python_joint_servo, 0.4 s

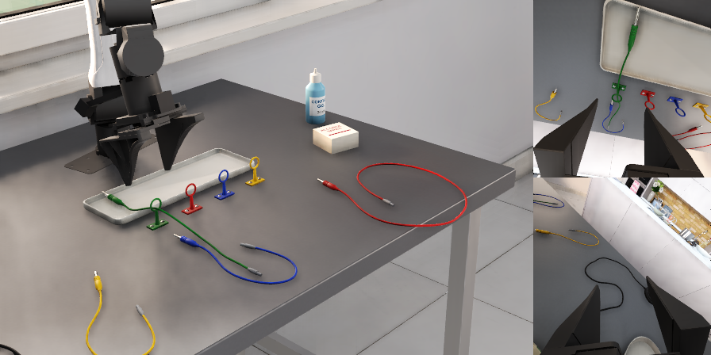R joints -61 -54 168 26 26 89, 271 -324 133, 92 19 -34, 38 -65 66, 75. L joints 37 -4 117 49 98 27, 294 131 82, 32 -7 -94, 15 99 -2, 75. Camera 1152 -778 635, -52 74 -42, 83 56 -2
right.servo_j([-1.058, -0.947, 2.927, 0.459, 0.455, 1.549])
right.gripper.move(0.075)
left.servo_j([0.638, -0.066, 2.040, 0.859, 1.707, 0.471])
left.gripper.move(0.075)

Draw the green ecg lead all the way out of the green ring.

left.servo_j([0.647, -0.066, 2.045, 0.849, 1.717, 0.460])
left.gripper.move(0.068)
